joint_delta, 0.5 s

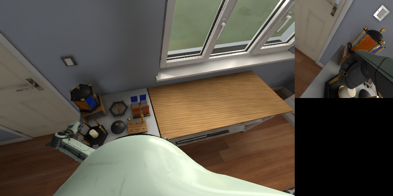R joints -56 19 70 -33 -68 60, 496 448 895, 3 0 -100, 100 4 3, 6, tips 19 43 149, 31 67 150, 8 69 150, -14 52 67. Torso joints 818. Base. Camera 101 -13 1787, 56 -10 -82, -18 -98 0

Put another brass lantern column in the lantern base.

R500500498500501501502t500499500i500501500m500501500r500500500 B500500500
